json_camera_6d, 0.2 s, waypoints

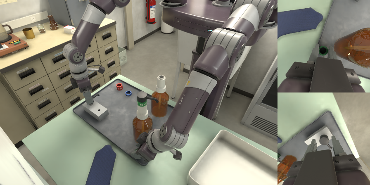R -233 21 802, 3 74 67, -45 -58 68, 52. L -3 218 657, -44 45 77, 49 -60 63, 32. Base. Camera 633, -3 -74 -67
{"right": {"position": [-0.233, 0.021, 0.802], "rotation": [-0.893, 0.323, -0.314, -0.449, -0.585, 0.675], "gripper": 0.052}, "left": {"position": [-0.003, 0.218, 0.657], "rotation": [-0.752, -0.658, -0.045, 0.488, -0.602, 0.633], "gripper": 0.032}, "base": [0.000, 0.000, 0.000]}

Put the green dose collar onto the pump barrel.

{"right": {"position": [-0.232, 0.034, 0.814], "rotation": [-0.893, 0.321, -0.317, -0.450, -0.584, 0.676], "gripper": 0.052}, "left": {"position": [-0.004, 0.210, 0.649], "rotation": [-0.752, -0.658, -0.045, 0.488, -0.601, 0.633], "gripper": 0.029}, "base": [0.000, 0.000, 0.000]}
